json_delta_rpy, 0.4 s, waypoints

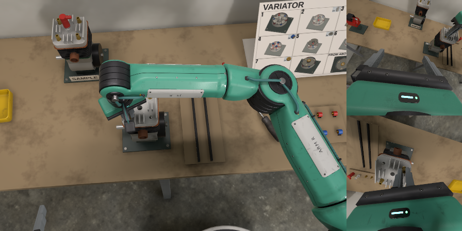R 664 10 250, 0 0 -100, 9 100 0, 9. L 546 352 363, 72 -29 -64, -38 -93 -1, 110. Base. Camera 305 87 1113, 31 -20 -93, -55 -83 -1

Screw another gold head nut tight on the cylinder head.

{"right": {"rotation": {"roll": -0.1, "pitch": 0.0, "yaw": -55.6}, "grip": 0.00}, "left": {"position": {"x": -0.8, "y": -0.4, "z": 0.1}}, "base": {"forward": 0.0, "left": -0.6, "turn_left": 0.0}}
